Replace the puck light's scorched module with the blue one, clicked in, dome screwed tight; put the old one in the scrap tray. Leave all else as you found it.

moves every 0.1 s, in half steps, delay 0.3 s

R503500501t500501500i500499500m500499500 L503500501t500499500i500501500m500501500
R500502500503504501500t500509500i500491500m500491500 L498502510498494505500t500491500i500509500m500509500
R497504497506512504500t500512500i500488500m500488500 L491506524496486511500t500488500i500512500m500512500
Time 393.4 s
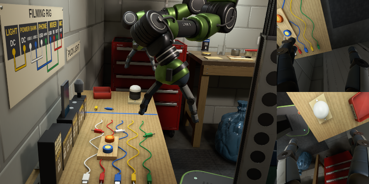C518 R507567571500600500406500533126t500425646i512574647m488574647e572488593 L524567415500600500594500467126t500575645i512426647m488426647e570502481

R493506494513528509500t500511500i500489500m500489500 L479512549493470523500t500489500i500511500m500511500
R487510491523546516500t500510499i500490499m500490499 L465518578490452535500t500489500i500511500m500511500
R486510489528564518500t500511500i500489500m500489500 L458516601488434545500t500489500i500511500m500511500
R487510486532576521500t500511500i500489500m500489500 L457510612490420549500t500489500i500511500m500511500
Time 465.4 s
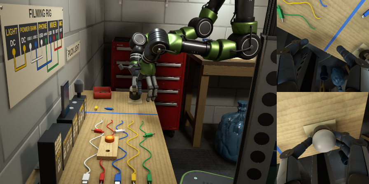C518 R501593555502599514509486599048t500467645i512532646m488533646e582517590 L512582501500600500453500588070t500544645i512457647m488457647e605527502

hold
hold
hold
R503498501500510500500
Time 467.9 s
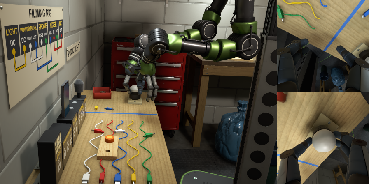C518 R501593555510599509575486565048t500467645i512532646m488533646e588520590 L512582501500600500453500588070t500544645i512457647m488457647e605527502

hold
hold
hold
Rt500514497i500489498m500488498
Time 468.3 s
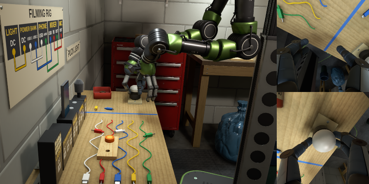C518 R501593555512599508581486558048t500468645i512532646m488533646e588520590 L512582501500600500453500588070t500544645i512457647m488457647e605527502

R502498499498500501500t500501500i500499500m500499500
R502498499498498501500t500499500i500501500m500501500
R502498499500496500500t500497500i500503500m500503500
R502492499t500497500i500503500m500503500
R502484499t500492500i500508500m500508500
R503468501t500488500i500512500m500510500
R505454502500498500500t500490500i500510500
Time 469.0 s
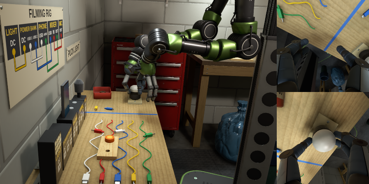C518 R501593555511599508580486559053t500465645i512534647m488535647e588520590 L512582501500600500453500588070t500544645i512457647m488457647e605527502

R513440505500490500500i500506500
R521432508500482500500
R534430513500472500500
R541436516500464500500
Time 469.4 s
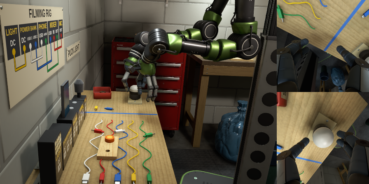C518 R501588555511599508579486559072t500455645i512544647m488544647e589520590 L512582501500600500453500588070t500544645i512457647m488457647e605527502

R538448516500466500500
R530464513500474500500
R519480507500484500500
hold
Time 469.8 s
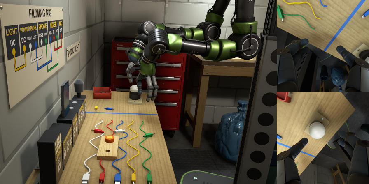C518 R505576557510599510570486570076t500453645i512546647m488546647e594522592 L512582501500600500453500588070t500544645i512457647m488457647e605527502

hold
hold
hold
hold
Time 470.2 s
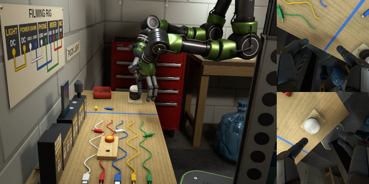C518 R509571558508599511561487578076t500453645i512546647m488546647e597523594 L512582501500600500453500588070t500544645i512457647m488457647e605527502

hold
hold
hold
hold
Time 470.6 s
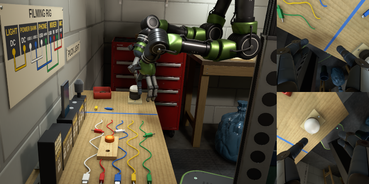C518 R509571558508599511561486578076t500453645i512546647m488546647e597523594 L512582501500600500453500588070t500544645i512457647m488457647e605527502

hold
hold
hold
hold
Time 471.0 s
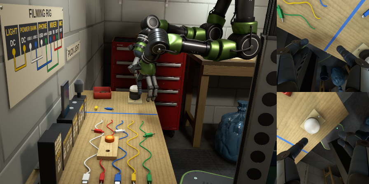C518 R509571558508599511561486578076t500453645i512546647m488546647e597523594 L512582501500600500453500588070t500544645i512457647m488457647e605527502

done
